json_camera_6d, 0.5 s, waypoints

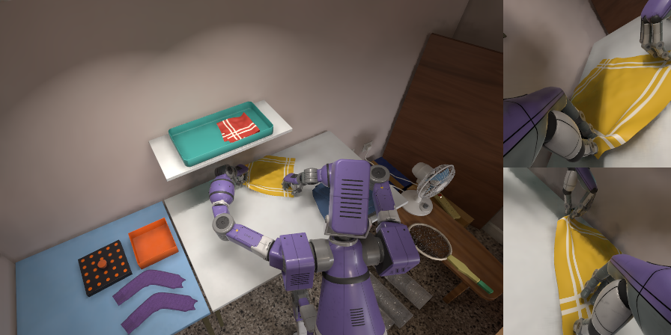R 201 122 1645, 2 66 75, -69 -54 49, 32, tips 15 24 124, 22 71 126, 3 70 125, -13 70 122. L -40 68 1679, 11 58 81, -56 71 -43, 0, tips 16 -39 125, 22 -52 126, 9 -52 126, -13 -47 122. Base. Camera 1329, -3 -67 -74
{"right": {"position": [0.201, 0.122, 1.645], "rotation": [-0.727, 0.525, -0.443, -0.687, -0.540, 0.487], "gripper": 0.032, "thumb": [0.015, 0.024, 0.124], "index": [0.022, 0.071, 0.126], "middle": [0.003, 0.070, 0.125], "ring": [-0.013, 0.070, 0.122]}, "left": {"position": [-0.040, 0.068, 1.679], "rotation": [0.818, 0.406, -0.407, -0.563, 0.707, -0.427], "gripper": 0.000, "thumb": [0.016, -0.039, 0.125], "index": [0.022, -0.052, 0.126], "middle": [0.009, -0.052, 0.126], "ring": [-0.013, -0.047, 0.122]}, "base": [0.000, 0.000, 0.000]}

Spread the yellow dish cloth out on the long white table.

{"right": {"position": [0.208, 0.126, 1.640], "rotation": [-0.727, 0.525, -0.443, -0.686, -0.539, 0.488], "gripper": 0.035, "thumb": [0.014, 0.022, 0.125], "index": [0.022, 0.071, 0.126], "middle": [0.004, 0.072, 0.125], "ring": [-0.013, 0.072, 0.121]}, "left": {"position": [-0.040, 0.068, 1.679], "rotation": [0.818, 0.406, -0.407, -0.564, 0.707, -0.427], "gripper": 0.000, "thumb": [0.020, -0.079, 0.102], "index": [0.018, -0.026, 0.113], "middle": [0.005, -0.038, 0.119], "ring": [-0.013, -0.048, 0.122]}, "base": [0.000, 0.000, 0.000]}
